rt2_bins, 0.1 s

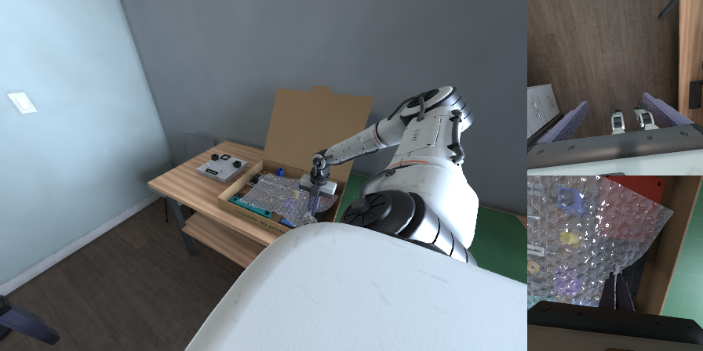R 201 -642 34, 0 0 -100, -100 0 0, 4. L 479 95 192, 0 0 -100, 0 -100 0, 128. Base. Head -60 34. Camera 114 -76 590, 41 -72 -57, -87 -50 0

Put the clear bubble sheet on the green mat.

0 132 128 136 128 128 128 255 128 128 128 128 128 128 0 128 128 128 128 128
